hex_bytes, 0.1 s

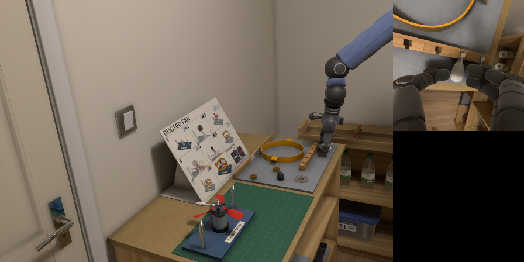R 490 674 1483, -3 96 29, 35 -26 90, 32, tips 0 -28 159, 15 26 160, -15 27 160. Base. Camera 705, -3 35 94, 100 10 0

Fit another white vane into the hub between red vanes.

7FC7FC828800800800C8F800800800800800800800800800800800800
